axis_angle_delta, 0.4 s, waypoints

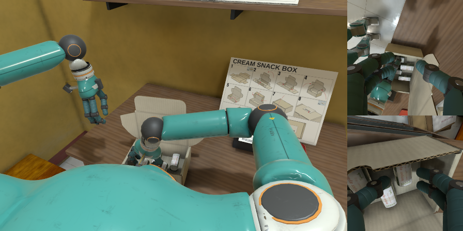R 422 80 55, 28 29 -91, 12 93 34, 40, tips 0 -32 145, 12 25 146, -12 25 147. L 458 211 232, -1 -14 -99, 100 0 -2, 32, tips 0 25 145, 12 -24 146, -12 -24 146. Base. Camera -119 -118 676, 80 12 -59, 12 -99 -4

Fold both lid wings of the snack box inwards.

right position: -1.3 -2.7 7.1; rotation: -0.22 -0.12 0.97 8.2; gripper: 4.0; thumb: 0.0 0.3 0.0; index: 0.0 0.3 0.0; middle: 0.0 0.2 0.0
left position: 0.1 -0.4 0.0; gripper: 3.2; thumb: 0.0 0.0 0.0; index: 0.0 0.0 0.0; middle: 0.0 0.0 0.0
base: 0.0 0.0 0.0
